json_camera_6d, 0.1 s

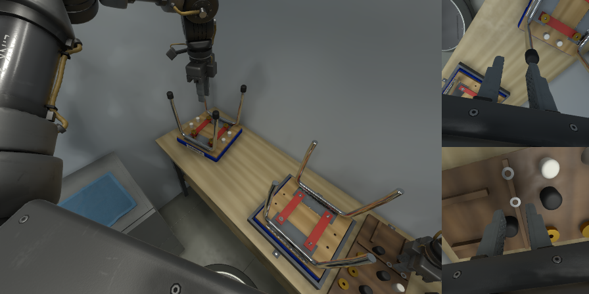R 583 377 571, 0 65 76, -73 52 -44, 26. L -58 -177 601, 1 65 76, 34 -72 61, 29. Base. Camera 753, 0 -65 -76
{"right": {"position": [0.583, 0.377, 0.571], "rotation": [0.683, 0.557, -0.472, -0.730, 0.521, -0.443], "gripper": 0.026}, "left": {"position": [-0.058, -0.177, 0.601], "rotation": [-0.941, -0.253, 0.225, 0.339, -0.718, 0.608], "gripper": 0.029}, "base": [0.000, 0.000, 0.000]}

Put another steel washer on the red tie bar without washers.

{"right": {"position": [0.584, 0.380, 0.575], "rotation": [0.685, 0.555, -0.472, -0.729, 0.523, -0.443], "gripper": 0.026}, "left": {"position": [-0.058, -0.177, 0.601], "rotation": [-0.941, -0.253, 0.225, 0.339, -0.718, 0.608], "gripper": 0.029}, "base": [0.000, 0.000, 0.000]}
